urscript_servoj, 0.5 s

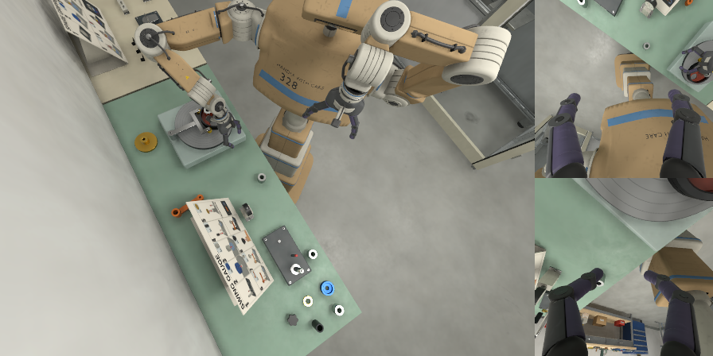R joints 87 51 -112 131 -53 -12 -20, 256 -204 146, -2 34 -94, -100 -4 0, 60, tips 0 -39 146, 0 38 146. L joints 155 10 -100 98 -84 63 -94, 262 111 532, 0 0 -100, 0 -100 0, 126, tips 0 75 146, 0 -74 147. Torso joints 658. Base. Camera 686 37 1144, -31 -4 -95, -40 91 10
servoj([1.5137, 0.8951, -1.9572, 2.2894, -0.9237, -0.2044, -0.3431]) # right
rq_move(133) # right
set_thumb([0.000, -0.039, 0.146]) # right
set_index([0.000, 0.038, 0.146]) # right
servoj([2.7038, 0.1698, -1.7437, 1.7089, -1.4701, 1.1050, -1.6481]) # left
rq_move(0) # left
set_thumb([0.000, 0.075, 0.146]) # left
set_index([0.000, -0.074, 0.147]) # left
set_torso([0.658])
set_base([0.000, 0.000, 0.0000])

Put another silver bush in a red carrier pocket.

servoj([1.5039, 0.3281, -1.8926, 1.8605, -0.9686, -0.1005, -0.2347]) # right
servoj([2.7034, 0.1686, -1.7405, 1.7085, -1.4696, 1.1056, -1.6442]) # left
set_base([0.000, 0.000, 0.0004])
